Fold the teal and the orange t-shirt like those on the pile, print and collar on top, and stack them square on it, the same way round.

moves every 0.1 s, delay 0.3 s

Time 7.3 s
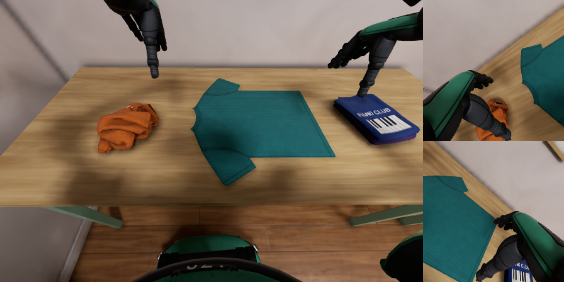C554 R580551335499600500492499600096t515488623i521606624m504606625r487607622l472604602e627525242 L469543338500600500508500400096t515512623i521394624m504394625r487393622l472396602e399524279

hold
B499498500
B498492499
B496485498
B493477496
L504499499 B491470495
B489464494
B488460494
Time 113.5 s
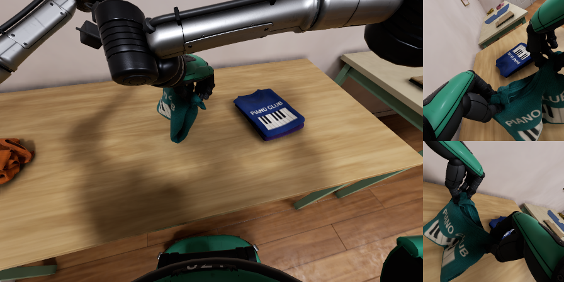C554 R487561330502597523544479587005t516538624i521558627m505559625r487552622l472553609e559510301 L469562360517599500412516456004t515466625i522448626m502448627r487451623l472451609e402541281

R510489500502488499500 L499490491501488498500
R510490500502489500500 L499491491501489499500
R511492501501489500500 L499493491500489500500e489492489
R510494502500489500500 L500494491500488500500
R510494502500488500500 L501494490500488500500
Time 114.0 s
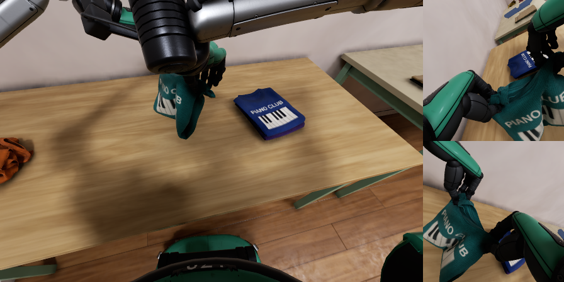C554 R492554330498596527525474593005t517538624i521559627m505559625r487552622l472553609e570505297 L469555355521598508424521439004t514466625i522448626m502448627r487451623l472451609e394539274

R511494502500488500500 L501494490500489500500
R511494502500488500500 L501494491500489500500
R511495503500488501500 L502495490499488500500
R511495503500489501500 L503495490499488500500
R511495503500489500500e524503486 L503495490500488500500
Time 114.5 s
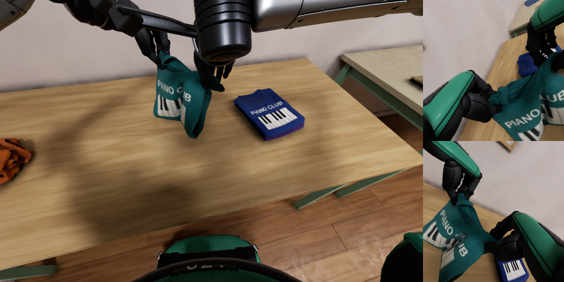C554 R497551331493596526504474596005t518539624i521559627m505558625r487551622l472553609e584506293 L469552351519597512439521424004t514466625i522448626m502448627r487451623l472451609e389536269

R510495503500488500500 L503496490500488500500
R510495503500488500500 L504496489500488500500
R511496504500488500500 L505496489500488501500
R511496504501488500500 L505496490500488501500
R510497504500488500500 L506497490499488500500
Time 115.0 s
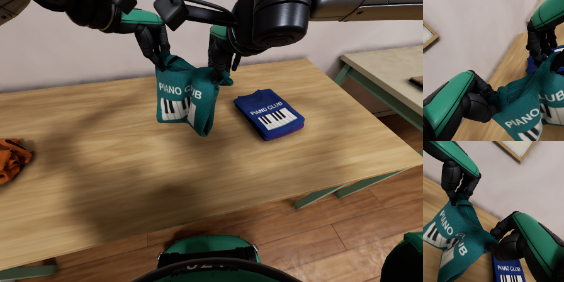C554 R502549333487596524483474595005t519539624i521559627m505558625r487551622l472553609e597509286 L470550346516597516458521412004t513466625i522448626m502448627r487451623l472451609e387534268

R509497504500489500500 L506497490499489500500
R509497504500489501500 L506497490500489500500
R509498504500489501500 L506498490500489501500
R509498504500489500500 L507498490500489501500
R508498504500490500500 L507498491500490500500
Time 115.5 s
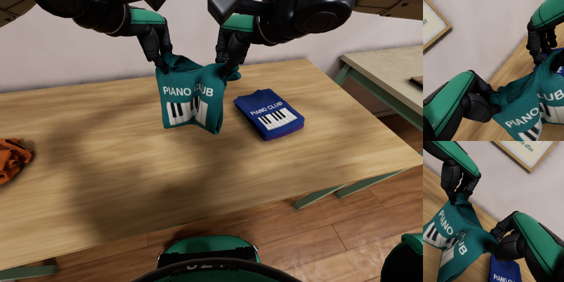C554 R507547335482596521463474589004t520539624i521559627m505557625r487551622l472553609e607514279 L473548340512598519478521405004t513466625i522448626m502447627r487451623l472451609e389532270

R508498504500490500500 L507499491500490500500
R507499503500490500500 L507499491499490501500
R506499503500491500500 L506499492499491501500
R506500503500492500500 L506499492500492500500e509493508
R506500503500492500500l500499500e503500496 L506499493500492500500
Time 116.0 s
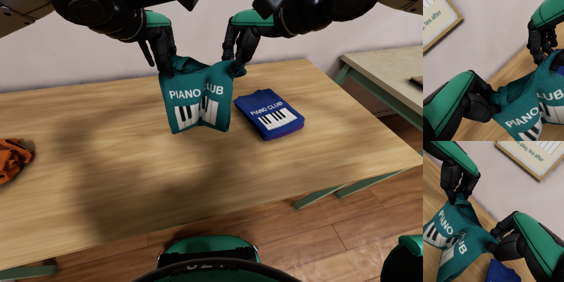C554 R511546337478596517446474580003t521539624i521559627m505556624r487551622l472553609e612518274 L477548335508598521497521402004t513466625i522448626m502447627r487451623l472451609e393531275

R505499503500492500500 L506499493500492500500
R504498502500493500500 L506498494500494500500
R503501501 L503501496500496500500
hold
hold
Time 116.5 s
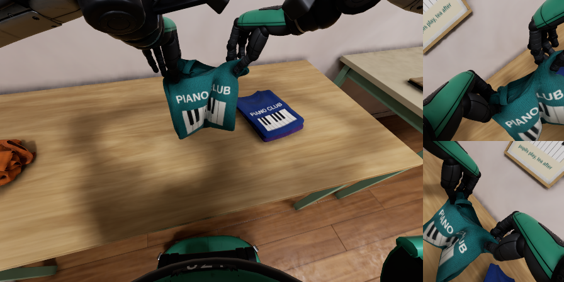C553 R514547339476596513434474570003t522539624i521560627m505556624r487551622l472552609e614520272 L480548332505598522512521403004t513466625i522448626m502447627r487450623l472451609e399528280

hold
hold
hold
hold
hold
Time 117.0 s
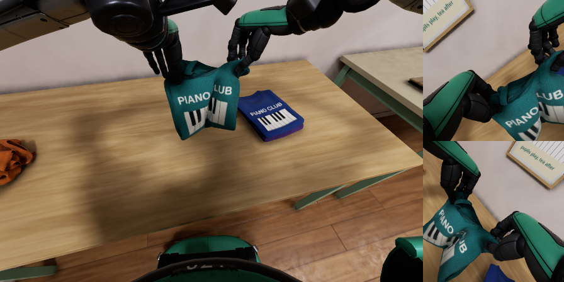C553 R514547339476596513433474569003t522539624i521560627m505556624r487551622l472552609e614520272 L481548332504597522515521403004t513466625i522448626m502447627r487450623l472451609e401528281

hold
hold
hold
hold
hold
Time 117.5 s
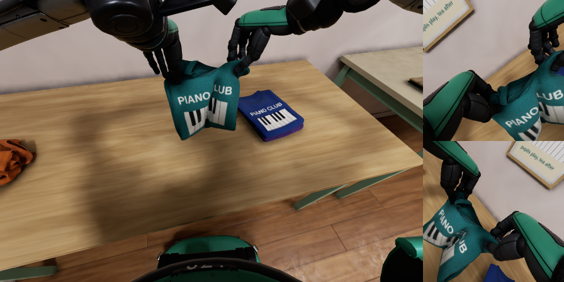C553 R514547339476596513433474569003t522539624i521560627m505556624r487551622l472552609e614520272 L481548332504597522515521403004t513466625i522448626m502447627r487450623l472451609e401528281

hold
hold
hold
hold
hold
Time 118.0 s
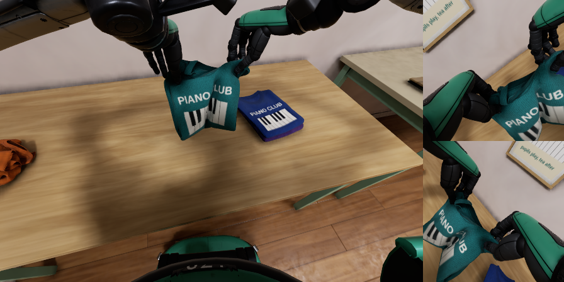C553 R514547339476596513433474569003t522539624i521560627m505556624r487551622l472552609e614520272 L481548332504597522515521403004t513466625i522448626m502447627r487450623l472451609e401528281

hold
hold
hold
hold
hold
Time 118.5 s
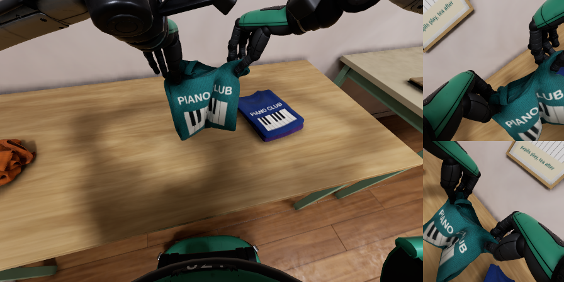C553 R514547339476596513433474569003t522539624i521560627m505556624r487551622l472552609e614520272 L481548332504597522515521403004t513466625i522448626m502447627r487450623l472451609e401528281

hold
hold
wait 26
B500498501
B499493503
B499487505
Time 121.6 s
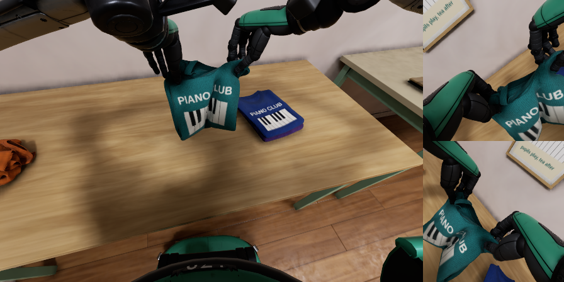C553 R514547339476596513433474569003t522539624i521560627m505556624r487551622l472552609e614520272 L481548332504597522515521403004t513466625i522448626m502447627r487450623l472451609e401528281

B498480508
B498474511
B497468513
B497462515
B496457518
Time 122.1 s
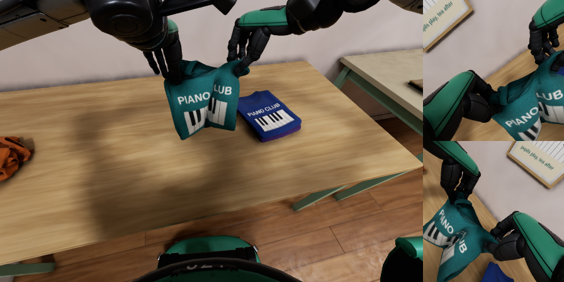C553 R515547339476596513433474569003t522539624i521560627m505556624r487551622l472552609e614520272 L481548332504597522515521403004t513466625i522448626m502447627r487450623l472451609e400528281

B496453520
B496450521
Rt500542474 B496446522
Ri498469485 B495444523
B495442524
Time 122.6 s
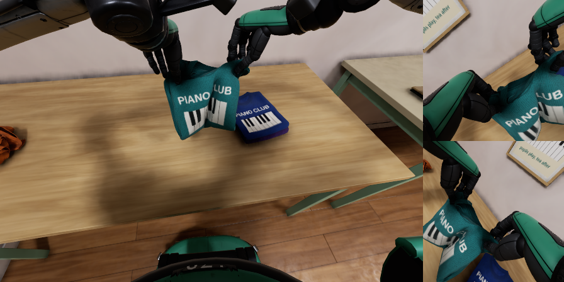C553 R514547339476596513433474569003t522540624i521560627m505555624r487551622l472552609e612520272 L481548332504597522515521403004t513466625i522448626m502447627r487450623l472451609e398528282

B495441524
B495441524
L500500500 B496442524
B496443523
B496446522
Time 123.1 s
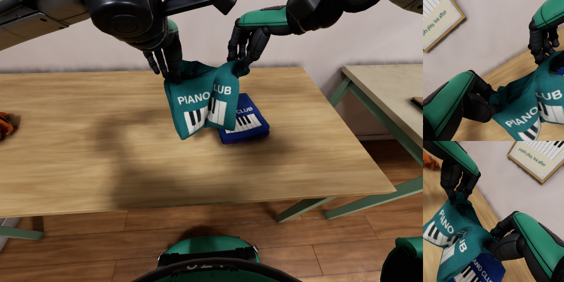C553 R514547339476596513433474569002t523540624i521560627m505555624r487551622l472552609e612520272 L481548332504597522515521403004t513466625i522448626m502447627r487450623l472451609e398528282

B495449521
B496452520
B496456518
B497461516
B497466514
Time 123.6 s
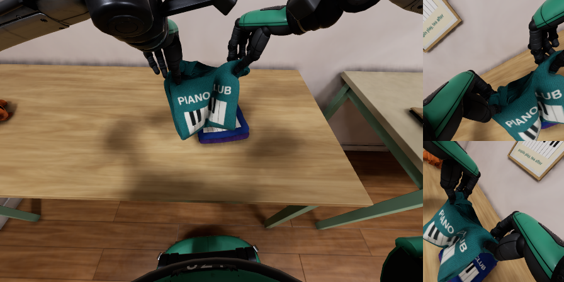C553 R514547339476596513433474569002t523540624i521560627m505555624r487551622l472552609e612520271 L481548332504598522515521403004t513466625i522448626m502447627r487450623l472451609e398528282

B498472512
B498478509
B498485506
B499491504
hold
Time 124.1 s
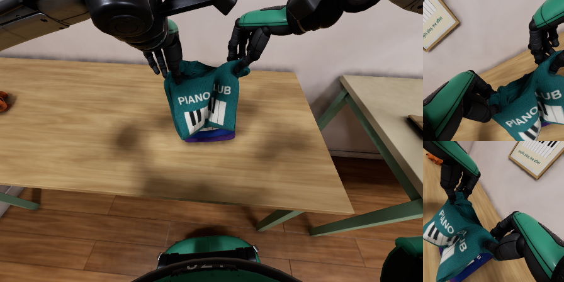C553 R514547339475596513433474569002t524540624i521560627m505555624r487551622l472552609e613520272 L480548332504598522515521403004t513466625i522448626m502447627r487450623l472451609e399528281

hold
hold
hold
hold
hold
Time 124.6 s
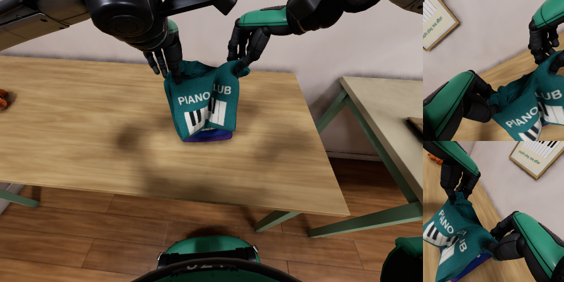C553 R514547339476596513433474569002t524540624i521560627m505555624r487551622l472552609e615520272 L481548332504597522515521403004t513466625i522448626m502447627r487450623l472451609e401528281

hold
hold
hold
R500500500 L499500500
R501501501 L499501500
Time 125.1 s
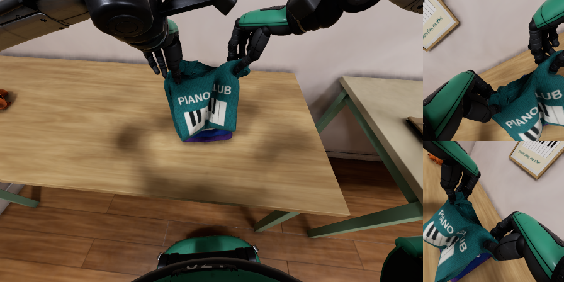C553 R514547339476596513433474569002t524540624i521560627m505555624r487551622l472552609e614520272 L481548332504597522515521403004t513466625i522448626m502447627r487450623l472451609e400528281

R501502501 L498502500
R502502502 L497502501
R502502502 L497502501
R502502502 L497502501
R502502502 L497502500500500501500
